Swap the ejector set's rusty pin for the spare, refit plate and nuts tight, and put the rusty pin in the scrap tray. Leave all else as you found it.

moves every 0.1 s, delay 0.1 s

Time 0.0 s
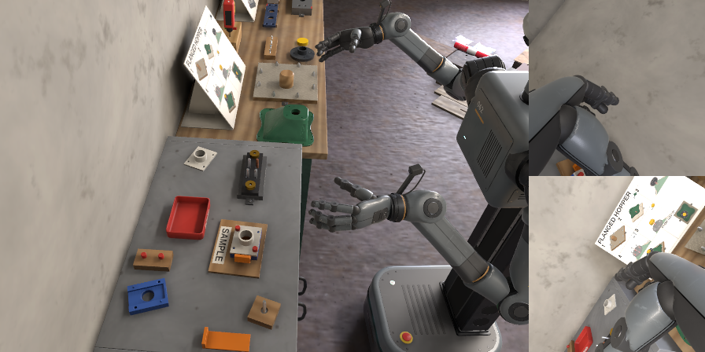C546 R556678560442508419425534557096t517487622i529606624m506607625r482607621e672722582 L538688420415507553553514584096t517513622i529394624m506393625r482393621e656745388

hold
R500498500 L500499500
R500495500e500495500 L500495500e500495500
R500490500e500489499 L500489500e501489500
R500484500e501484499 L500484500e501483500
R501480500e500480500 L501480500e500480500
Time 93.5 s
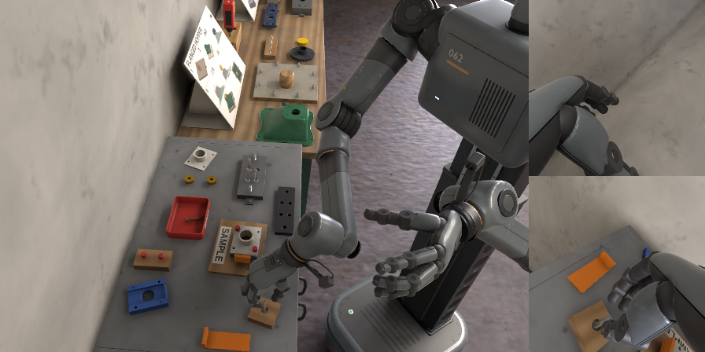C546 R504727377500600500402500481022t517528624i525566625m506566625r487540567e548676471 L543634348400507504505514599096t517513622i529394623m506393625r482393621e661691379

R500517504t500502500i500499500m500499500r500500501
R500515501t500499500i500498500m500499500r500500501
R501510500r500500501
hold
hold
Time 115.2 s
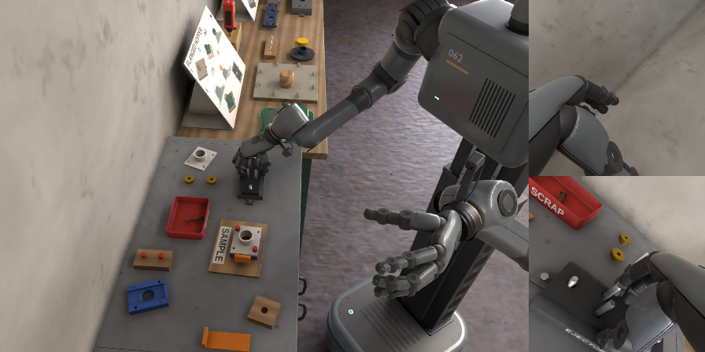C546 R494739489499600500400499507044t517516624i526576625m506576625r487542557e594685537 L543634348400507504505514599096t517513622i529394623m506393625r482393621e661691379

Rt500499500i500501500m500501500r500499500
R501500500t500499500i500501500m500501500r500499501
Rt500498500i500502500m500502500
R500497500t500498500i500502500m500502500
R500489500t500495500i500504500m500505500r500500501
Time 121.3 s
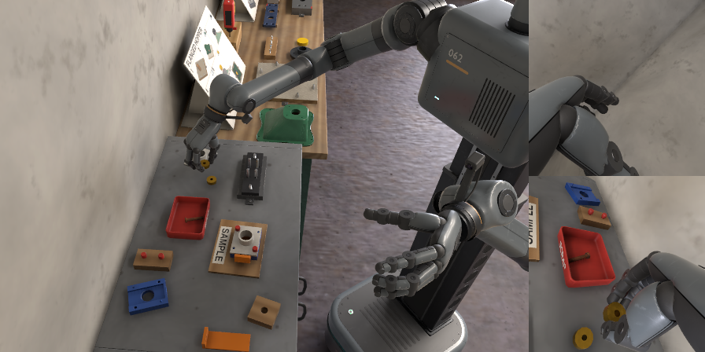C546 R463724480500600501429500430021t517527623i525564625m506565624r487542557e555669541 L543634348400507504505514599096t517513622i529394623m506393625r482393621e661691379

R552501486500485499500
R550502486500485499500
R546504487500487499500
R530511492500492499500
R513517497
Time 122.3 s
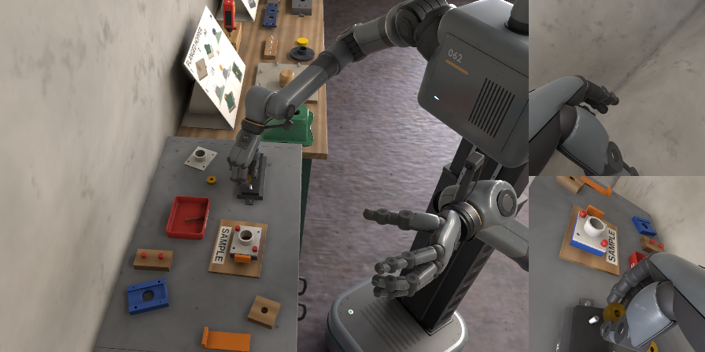C546 R490729472500600501450501414021t517527623i525564625m506565624r487542557e568667551 L543634348400507504505514599096t517513622i529394623m506393625r482393621e661691379

hold
hold
R501500500
R503502500
R504503500t503519495r500501500
R504503500499500501500
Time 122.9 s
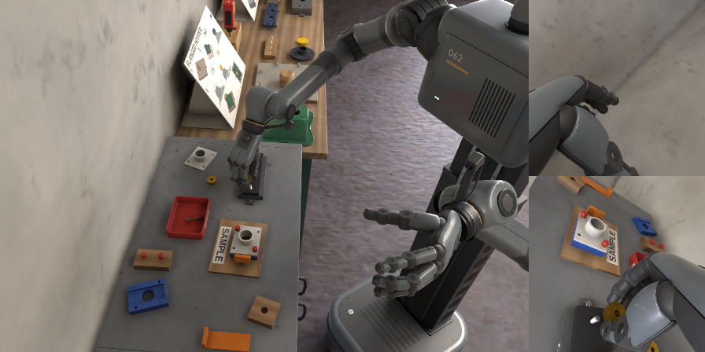C546 R491729472500600501450501414021t517527623i525564625m506565624r487542557e569667551 L543634348400507504505514599096t517513622i529394623m506393625r482393621e661691379

R504502500
R504502500
R504503500
R504503500
R503503499
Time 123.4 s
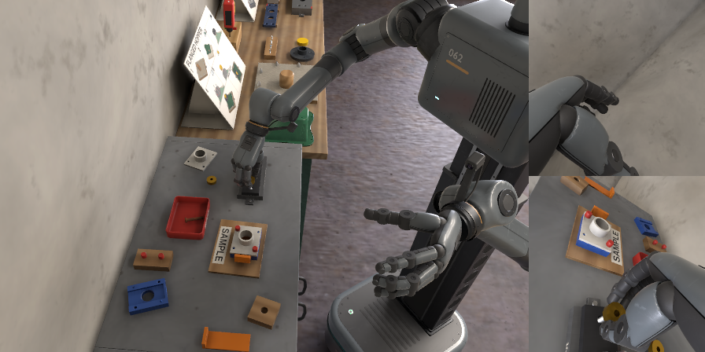C546 R493731472500600500450500414021t518526623i525564625m506564624r486543557e571668551 L543634348400507504505514599096t517513622i529394623m506393625r482393621e661691379

R501504499
R499504499
R498504499
R498503499
R500503500
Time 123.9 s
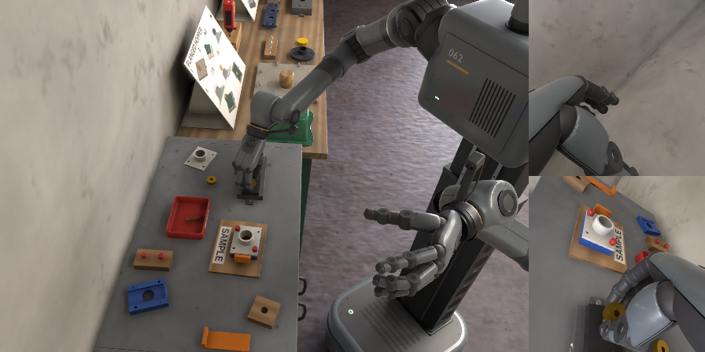C546 R493733472500600500450500414021t518526623i525564625m506564624r486543557e571669551 L543634348400507504505514599096t517513622i529394623m506393625r482393621e661691379

R501503500
R501503500
R500503500t501520494
R501504500
R501505500
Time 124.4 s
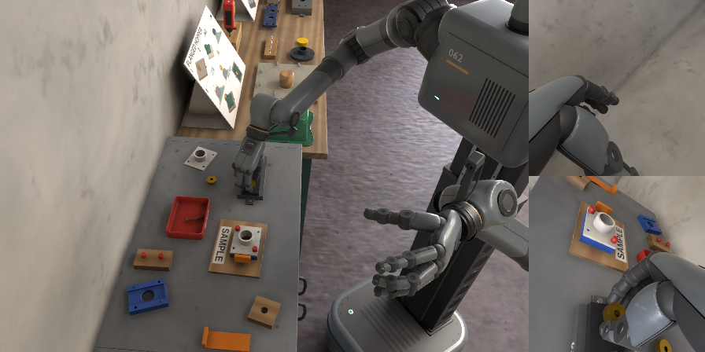C546 R493735472499600500450500414021t518526624i525563625m506564624r486543557e571669550 L543634349400507504505514599096t517513622i529394623m506393625r482393621e661691379

R500500500
R500499500
hold
hold
hold
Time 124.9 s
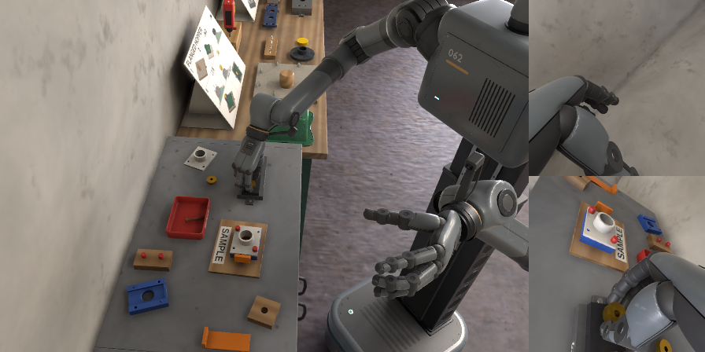C546 R493735472500600500450500414021t517526623i525563625m506564624r486543557e571669550 L543634348400507504505514599096t517513622i529394623m506393625r482393621e661691379

hold
R500500500499506500500
R500501500499512500500
R500501500500519500500
R500501499501525500500
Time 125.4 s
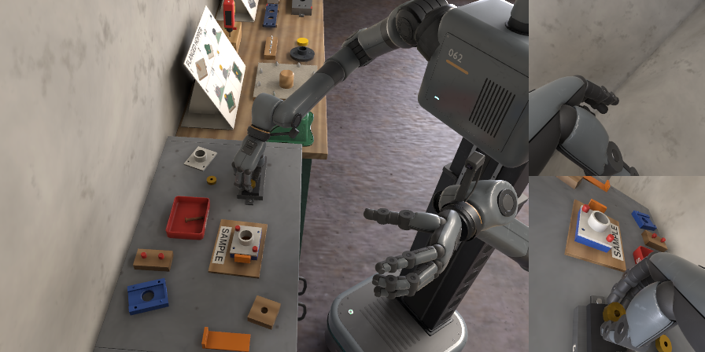C546 R493735472500600499442499418021t517526623i525563625m506564624r486543557e574672550 L543634349400507504505514599096t517513622i529394623m506393625r482393621e661691379

R500501499500532500500
R500501500500535500500
R500501500500532500500
R500501500501527500500
R500501500501519500500
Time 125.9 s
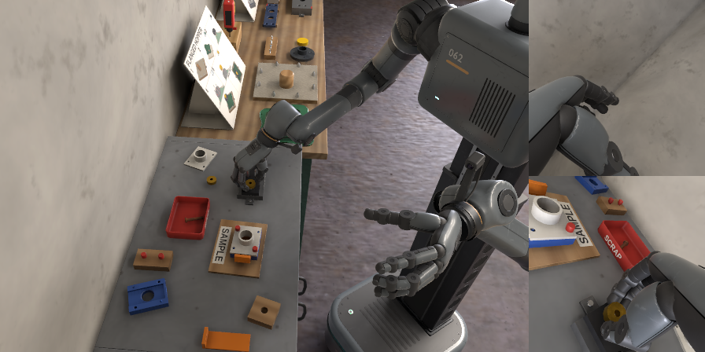C546 R493735472500600499408499461021t516527623i525564625m506565624r486543557e588686536 L543634348400507504505514599096t517513622i529394623m506393625r482393621e661691379

R500501500500512500500
R500501500500506500500
hold
hold
Rt502515496i499492498m500493498
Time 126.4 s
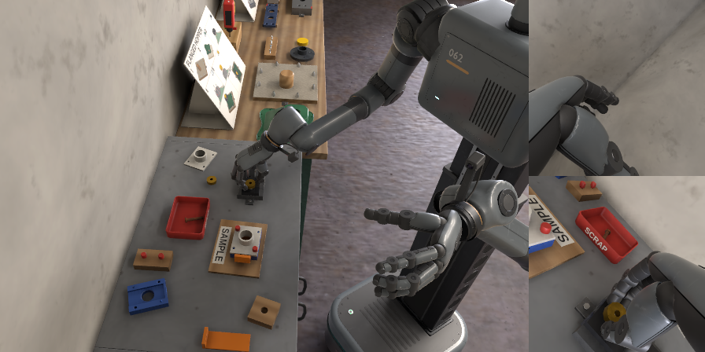C546 R493735472500600499402499481021t516527623i525564625m506565624r486543557e591690529 L543634348400507504505514599096t517513622i529394623m506393625r482393621e661691379

R500502500t501505499i500497499m500498499
Rt500499500i500501500m500501500
R501501500t500499500i500501500m500501500
R501500500t500498500i500502500m500502500
R500500500t500498500i500502500m500502500
R498500500t500495500i501507500m500506500r500499501
R497500500i501508500m500506500r500499505
R497500499t500498500i501505500r500497507
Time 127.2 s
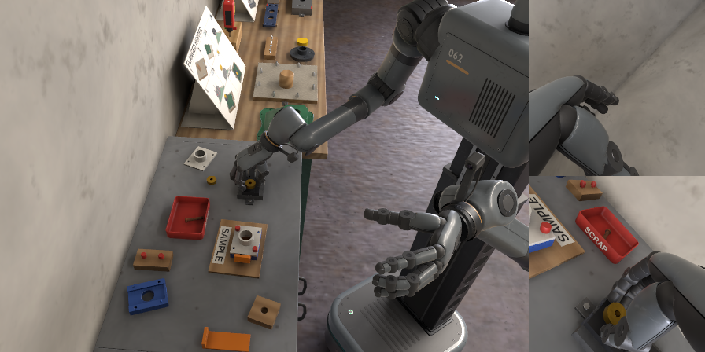C546 R492735472500600500402500481032t516522623i526570625m506570625r487542557e591690528 L543634348400507504505514599096t517513622i529394623m506393625r482393621e661691379

R497500498r500498507
R497500496t501500500r500499505
R497499493
R495499490
R492500489t501503500r500500501
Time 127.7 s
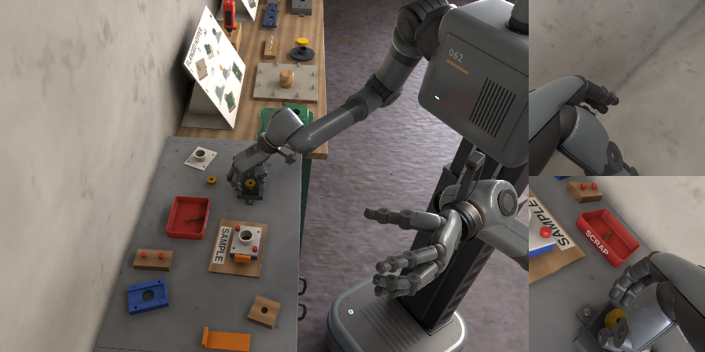C546 R491735470500600499402500481038t517518624i526573625m506574625r487540566e589690527 L543634349400507504505514599096t517513622i529394623m506393625r482393621e661691379

R487500491
R482500496
R481500506t499505500
R485500515
R493501522t496505499
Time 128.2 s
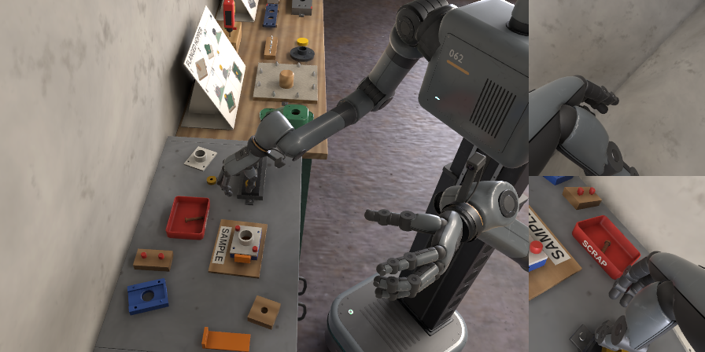C546 R484735467500600499402500481036t522521624i526573625m506574625r487540567e582691524 L543634348400507504505514599096t517513622i529394623m506393625r482393621e661691379

R503502525t494501499 L500499503
R514502521t493495500
R521502511t494490501
R522502497t496486502
R518502484t499486502
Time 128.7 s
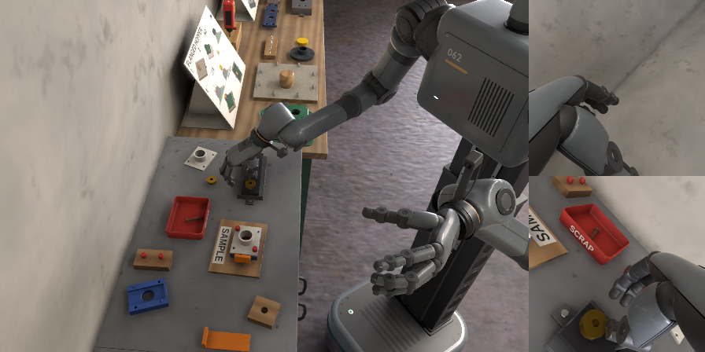C546 R487735476500600500402500481029t513528622i526573625m506574625r487540567e587689529 L543634349400507504505514599096t517513622i529394623m506393625r482393621e661691379

R508501477t502489501
R497500477t505495501 L500501497
R488501484t505500501
R482500494t504503500 L499500500
R482500506t502506500
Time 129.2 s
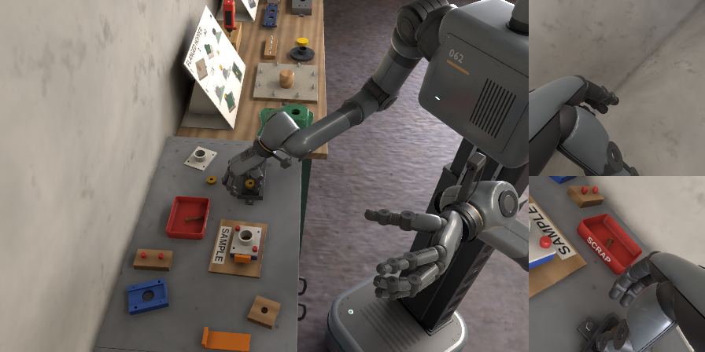C546 R487735466500600500402500481045t516512624i526573625m506574625r487540567e586691524 L543634348400507504505514599096t517513622i529394623m506393625r482393621e661691379

R486500516t500507500
R494500522t497508499
R502501526t494506499 L499499503
R513502524t490500499 L498499505
R521504515t490492501
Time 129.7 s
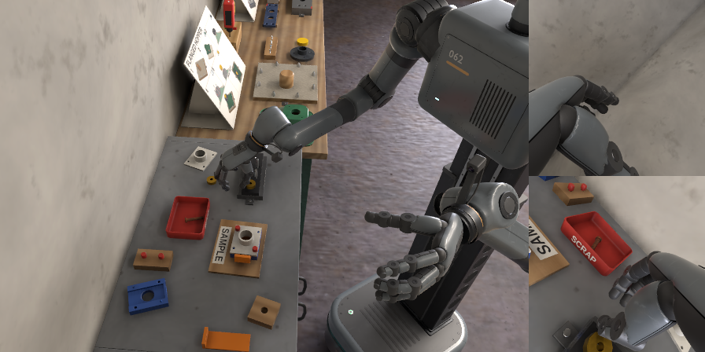C546 R483734472499600499402499482025t523532621i526573625m506574625r487540567e583690525 L543634347400507504505514599096t517513622i529394623m506393625r482393621e661691379

R523504501500500499500t491485503
R521503487t495480504
R510502476t500483502 L503500495
R498501474501499500500t503490501 L502501495
R488501483t504497500 L500501497
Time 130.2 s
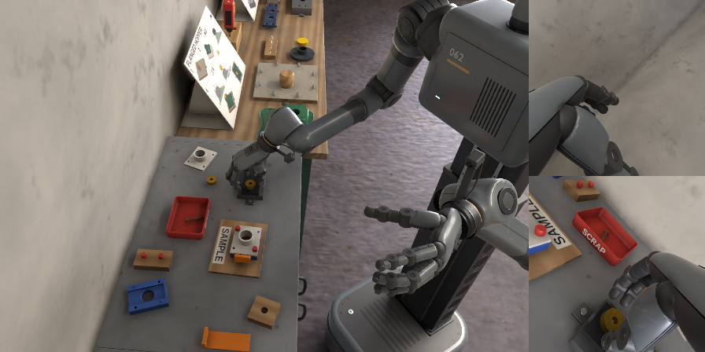C546 R490735470500600499402500482043t511514624i526573625m506574625r487540567e589691526 L543634349400507504505514599096t517513622i529394623m506393625r482393621e660691379

R482501494t504502500
R482500507t504505500 L499499503
R486499517t502508500e491495509 L499499503
R494500523t498510500
R501501527t495509499 L498500502
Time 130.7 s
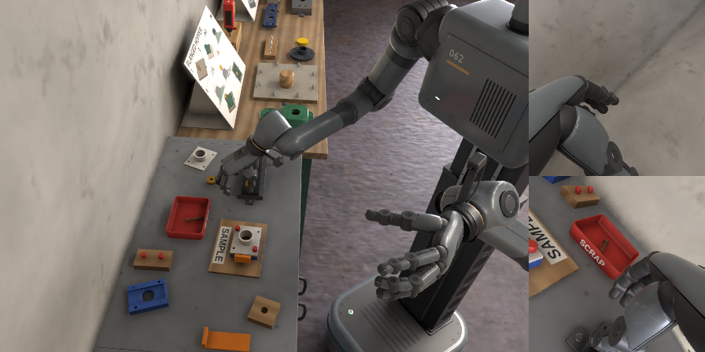C546 R483735468500600499402500481043t526514624i526573625m506574625r487540567e582691523 L544634348400507504504514599096t517513622i529394623m506393625r482393621e661691379

R510501525501500500500t487506499
R518502519t484498500 L499498506
R523503506t485488502
R522504492t490479504
R513504479t496475504 L504500497
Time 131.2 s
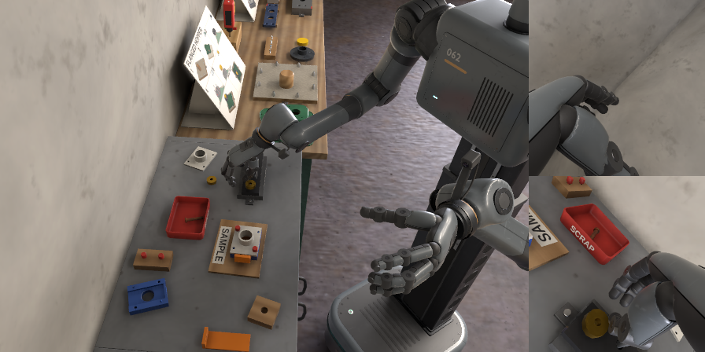C546 R488734475499600500402499483022t511535620i526573625m506574625r487540567e588690528 L542634350400507504505514599096t517513622i529394623m506393625r482393621e660691379

R501503473t500481502 L503502494
R488501478500499500500t504491501 L501502494
R482500489t507499501
R481500505t508506501
R484500517t506511500 L499499503
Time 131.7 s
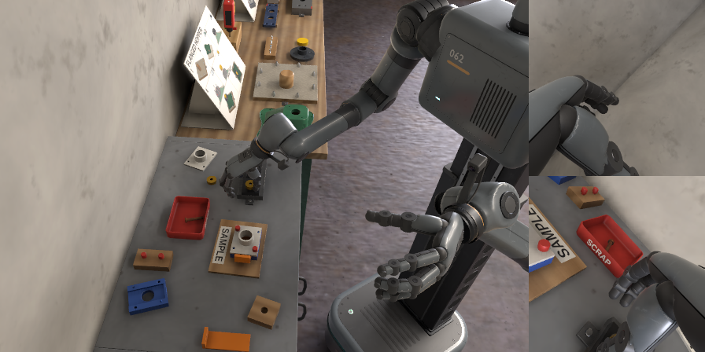C546 R486735466500600500402500481052t514504624i526573625m506574625r487540567e584691523 L544634348400507504505514599096t517513622i529394623m506393625r482393621e661691379

R493501524t501515500 L498499503
R501501527t496517499
R510502525501500500500t492513499 L497500504
R515502521t486510499
R516502513t483505499 L498498507
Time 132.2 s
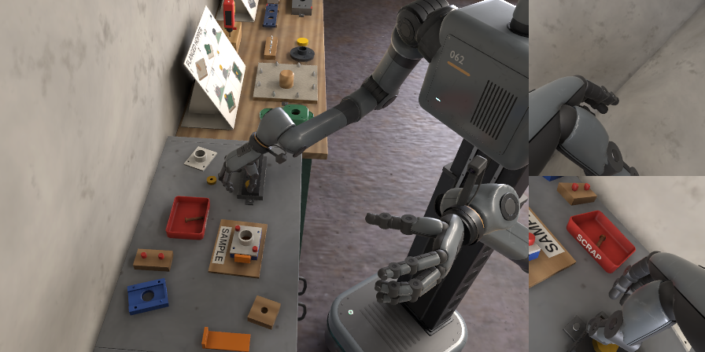C546 R486735471500600498402499482034t533522623i526573625m506574625r487540567e585690525 L543635347400507503504513599096t517513622i529394623m506393625r482393621e661691379

R514502503t481505499
R508502498t483506499
R504502493t487507498 L499500500
R501501493 L500501496
R500500495500499500500t496504499 L502501496
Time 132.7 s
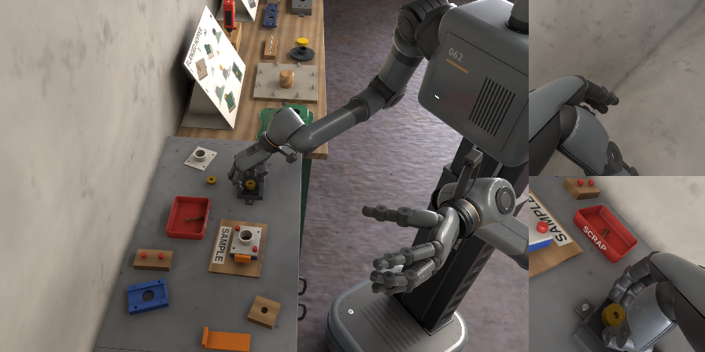C546 R492735471500600499402500482034t510522623i526573625m506574625r487540567e591691526 L542634349400507504505514599096t517513622i529394623m506393625r482393621e660691379

R500500498500499500500t500504500 L502500499
Rt502504500
Rt504504500
R498500500t505504500
R496500498t507503500
